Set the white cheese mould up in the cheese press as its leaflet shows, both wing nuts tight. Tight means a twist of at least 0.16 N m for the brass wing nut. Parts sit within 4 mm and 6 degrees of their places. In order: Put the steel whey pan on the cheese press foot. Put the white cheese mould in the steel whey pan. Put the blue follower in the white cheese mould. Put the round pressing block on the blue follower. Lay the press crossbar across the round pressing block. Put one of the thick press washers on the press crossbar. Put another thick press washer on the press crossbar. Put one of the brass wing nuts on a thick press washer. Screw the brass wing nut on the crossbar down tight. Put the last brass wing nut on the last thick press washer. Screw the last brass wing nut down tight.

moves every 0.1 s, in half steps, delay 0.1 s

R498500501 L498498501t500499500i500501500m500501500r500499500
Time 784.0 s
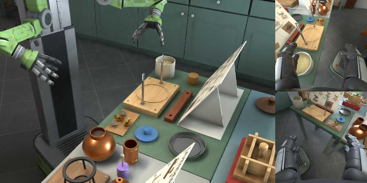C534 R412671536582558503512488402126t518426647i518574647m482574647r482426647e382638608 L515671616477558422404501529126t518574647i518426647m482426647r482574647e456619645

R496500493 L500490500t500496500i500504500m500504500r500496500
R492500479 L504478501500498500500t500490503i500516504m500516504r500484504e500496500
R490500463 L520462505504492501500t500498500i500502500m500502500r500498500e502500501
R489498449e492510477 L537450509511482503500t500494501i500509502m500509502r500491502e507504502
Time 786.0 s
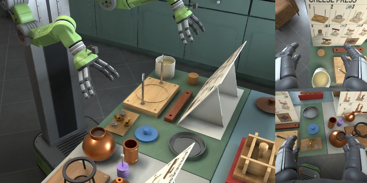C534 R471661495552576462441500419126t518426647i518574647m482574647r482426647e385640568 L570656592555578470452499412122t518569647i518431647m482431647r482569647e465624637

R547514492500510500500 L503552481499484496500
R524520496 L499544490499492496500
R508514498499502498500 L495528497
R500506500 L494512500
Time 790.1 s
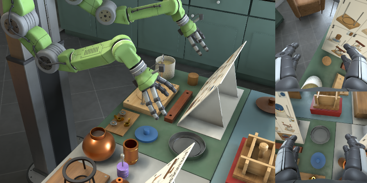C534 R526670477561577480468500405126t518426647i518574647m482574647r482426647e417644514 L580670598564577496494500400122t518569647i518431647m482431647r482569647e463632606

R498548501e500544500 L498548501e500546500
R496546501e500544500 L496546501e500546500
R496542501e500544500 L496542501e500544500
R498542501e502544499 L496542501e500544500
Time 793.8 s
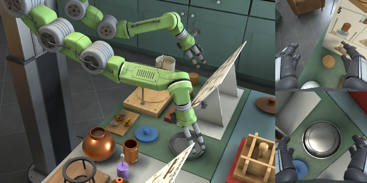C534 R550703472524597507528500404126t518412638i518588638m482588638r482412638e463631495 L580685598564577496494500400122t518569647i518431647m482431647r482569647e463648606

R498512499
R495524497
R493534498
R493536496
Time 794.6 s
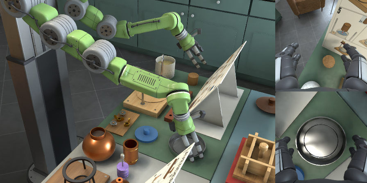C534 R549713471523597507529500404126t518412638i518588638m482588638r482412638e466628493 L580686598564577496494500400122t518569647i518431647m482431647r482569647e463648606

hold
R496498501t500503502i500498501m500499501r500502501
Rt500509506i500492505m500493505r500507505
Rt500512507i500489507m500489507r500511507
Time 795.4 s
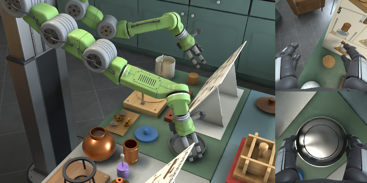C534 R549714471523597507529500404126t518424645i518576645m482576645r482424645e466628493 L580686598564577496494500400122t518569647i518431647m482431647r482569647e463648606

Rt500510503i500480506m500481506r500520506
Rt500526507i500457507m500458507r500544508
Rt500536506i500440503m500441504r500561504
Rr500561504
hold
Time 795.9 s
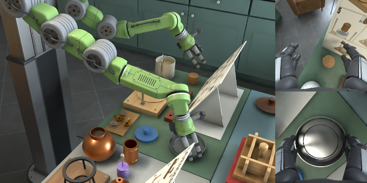C534 R550713471524597507528500404126t519425645i518573646m482573646r482425645e466628494 L580686598564577496494500400122t518569647i518431647m482431647r482569647e463648606

hold
R486488508
R474474513
R459454523
R446434529
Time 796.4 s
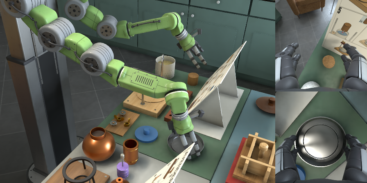C534 R546710473523597507528500404126t519425645i518573646m482573646r482425645e458637497 L580686598564577496494500400122t518569647i518431647m482431647r482569647e463648606

R444434531
R454440531e462524520
R463448532e475518517
R470450535e481508515
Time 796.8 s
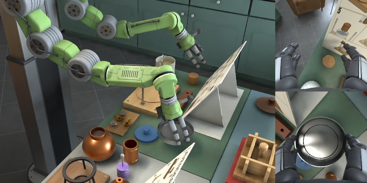C534 R536697479524597506528499404126t519425645i518573646m482573646r482425645e447644502 L580686598564577496494500400122t518569647i518431647m482431647r482569647e463648606

R477450539502498501500
R481452544502496501500
R487454551501496502500
R492454558
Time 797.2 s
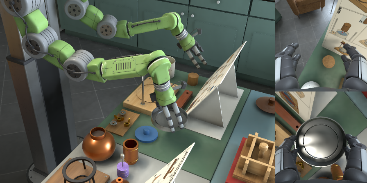C534 R531688488524597507530500405126t519425645i518572646m482573646r482425645e444644507 L580686598564577496494500400122t518569647i518431647m482431647r482569647e463647606

R499458560501498502500
R504464563500496500500
R510468570
R514472577502496499500
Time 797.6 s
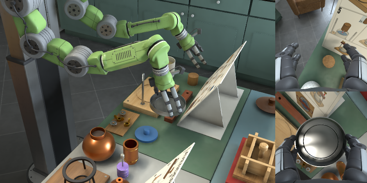C534 R531680501523597507532499405126t519425645i518572646m482573646r482425645e445642512 L580686598564577496494500400122t518569647i518431647m482431647r482569647e463647606

R517478582502496501500
R521486588502496501500
R521492588500496500500
R516502585
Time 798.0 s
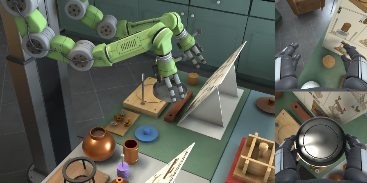C534 R536676519522597508534500406126t519425645i518573646m482573646r482425645e448639519 L580686598564577496494500400122t518569647i518431647m482431647r482569647e463647606

R511508580501496498500
R505516575
R497522569502496499500
R489528567
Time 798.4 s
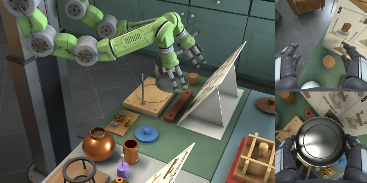C534 R538680538522597509537500407126t519425645i518573646m482573646r482425645e449639525 L580686598564577496494500400122t518569647i518431647m482431647r482569647e463647606

R480534559500498500500t498534505i501441502m501443503r501561503
R472536553499498498500i501441502m501443503r501561503e476528519
R462540545499496498500i501441502m501443503r501560504e467534515
R450546538502496499500i501441502m501443503r501560504e459534509
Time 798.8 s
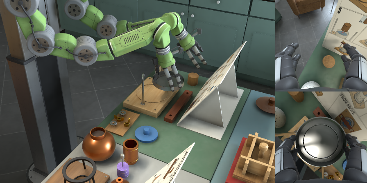C534 R534688549522597509538500407126t519425645i518572646m482573646r482425645e444644529 L580686598564577496494500400122t518569647i518431647m482431647r482569647e463648606

R440548532i501442502m501443503r501560504e447534504
R434548525500498500500i501442502m501443503r501560503e442536501
R444536515500498500500i501442502m501443503r501560503e452528498
R461524508i501441502m501443503r501560503e466518497
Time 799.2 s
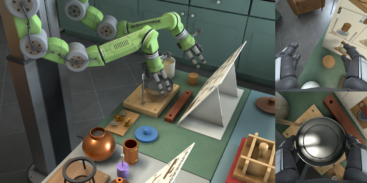C534 R522698555523597509540500408126t519425645i518572646m482573646r482425645e433651530 L580686598564577496494500400122t518569647i518431647m482431647r482569647e463648606

R480510503i501442502m501443503r501560503e485506498
Ri501442502m501443503r501560503e496502501
Ri501442502m501443503r501560503
R498498499i502442502m502443503r501560503
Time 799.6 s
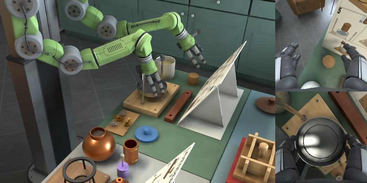C534 R518700556522597510540500408126t519425645i518572646m482573646r482425645e431652529 L580686598564577496494500400122t518569647i518431647m482431647r482569647e464648606

R498498499i502442502m502443503r502561503
R499504496i502442502m502443503r502561503
R500510494498500501500i502441502m502443503r502561503
R500512494i502441502m502443503r502561503
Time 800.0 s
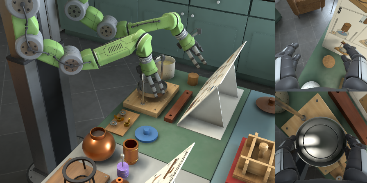C534 R519702555522597510540500408126t519425645i518572646m482573646r482425645e431653529 L580686598564577496494500400122t518569647i518431647m482431647r482569647e463648606

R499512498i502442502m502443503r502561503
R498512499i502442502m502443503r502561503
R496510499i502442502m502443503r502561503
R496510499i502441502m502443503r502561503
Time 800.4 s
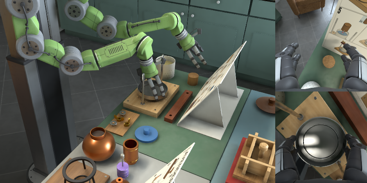C534 R519705555522597509540500408126t519425645i518572646m482573646r482425645e431653529 L580686598564577496494500400122t518569647i518431647m482431647r482569647e463648606

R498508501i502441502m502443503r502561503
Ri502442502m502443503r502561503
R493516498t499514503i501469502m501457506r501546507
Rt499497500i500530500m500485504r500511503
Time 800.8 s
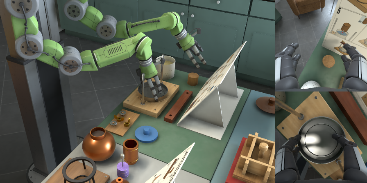C534 R518704555522597511540501408067t519439649i518522650m482574646r482430647e431653529 L579685598564576496494500400122t518569647i518431647m482431647r482569647e464648606

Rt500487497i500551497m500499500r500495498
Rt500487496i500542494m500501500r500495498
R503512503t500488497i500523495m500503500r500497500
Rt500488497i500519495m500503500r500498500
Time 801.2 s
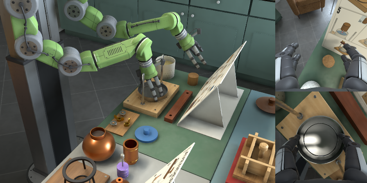C534 R518704555522597511540501408105t519435648i518556651m482574646r482422644e431653529 L580686598564577496494500400122t518569647i518431647m482431647r482569647e464648606

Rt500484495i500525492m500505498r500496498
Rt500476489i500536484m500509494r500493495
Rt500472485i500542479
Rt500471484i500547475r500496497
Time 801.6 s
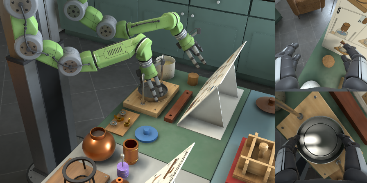C534 R518704555522597512540502408107t518434647i518556651m482581642r482417642e431653529 L580685598564576496494500400122t518569647i518431647m482431647r482569647e464648606

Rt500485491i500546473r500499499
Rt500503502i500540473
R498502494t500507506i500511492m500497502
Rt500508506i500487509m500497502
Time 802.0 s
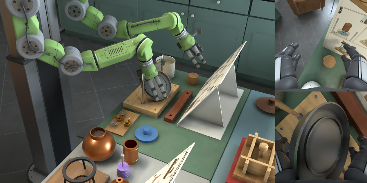C534 R519706556522597509540500408126t518410636i518607625m482587639r482415640e431654529 L580686599564577496494500400122t518569647i518431647m482431647r482569647e464648606

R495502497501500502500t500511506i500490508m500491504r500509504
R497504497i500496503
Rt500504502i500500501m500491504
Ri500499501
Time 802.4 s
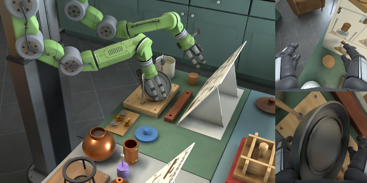C534 R519705555522597509540499408126t518420642i518596634m482583640r482423643e431653529 L580686598564577496494500400122t518569647i518431647m482431647r482569647e464648606

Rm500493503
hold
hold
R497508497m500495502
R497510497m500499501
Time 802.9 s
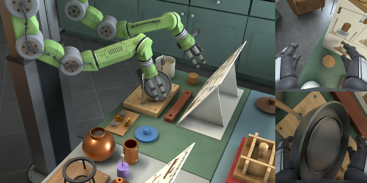C534 R519705555522597509540499408126t518420642i518595635m482583640r482424644e431653529 L580686598564577496494500400122t518569647i518431647m482431647r482569647e464648606

Rt500499500i500501500m500501500r500499500
Rt500499499i500502499m500501499r500498500
Rt500498499i500502499m500501499r500497500
Rt500498498m500501499
